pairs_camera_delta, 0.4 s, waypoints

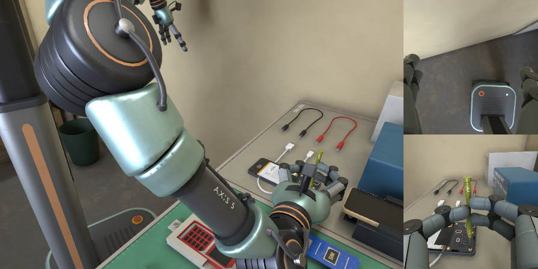R 223 65 518, 57 -42 71, 82 28 -49, 0, tips 0 -10 130, 12 6 131, -12 6 131. L -106 -361 1070, 30 69 65, 55 43 -72, 126, tips 0 75 145, 12 -74 147, -12 -74 147. Base. Camera 398, 0 -86 -51

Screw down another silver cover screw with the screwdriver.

R: position x=-2 y=+3 z=-1 rotation rx=+0.0 ry=+17.7 rz=+10.5 thumb thumb_x=+0 thumb_y=+16 thumb_z=-8 index index_x=+0 index_y=-18 index_z=-14 middle middle_x=+0 middle_y=-18 middle_z=-17 | L: position x=-1 y=+0 z=+0 | base forward=+0 left=+0 turn_left=+0.0
